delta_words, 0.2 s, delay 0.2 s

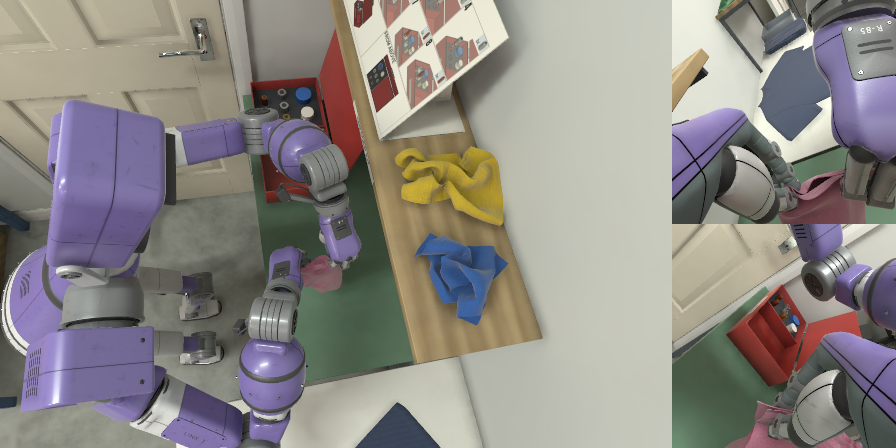R 6 864 217, 37 92 14, -21 -6 98, 0, tips 15 38 125, 21 50 126, 2 49 126, -13 47 122. L 81 825 240, 1 100 -4, -44 4 90, 0, tips 14 -42 124, 23 -52 125, 6 -52 126, -13 -47 122. Base. Camera 1113, 10 93 36, 99 -11 0

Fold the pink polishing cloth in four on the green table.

R left 4 up 13 near 58 tipnear 5 cw 1 tipleft 9t506543476i497475487m503487492r500500500 L right 6 down 7 near 61 cw 8t507463478i496521489m499514492r500500500 B500500500
